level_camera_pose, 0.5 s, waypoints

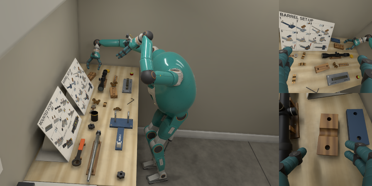R -342 1111 2320, -8 81 -58, -99 0 13, 77, tips 0 -47 146, 12 47 147, -12 47 147. L -71 725 1844, -72 59 37, 22 -32 92, 126, tips 0 75 145, 12 -74 147, -12 -74 147. Base. Camera 1186, 4 50 86, 100 -7 0
R415778830492581442401500513077t500500500i500500500m500500500 L482681711428559537522468592126t500500500i500500500m500500500 B500500500

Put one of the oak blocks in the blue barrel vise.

R412774822486581442403500524078
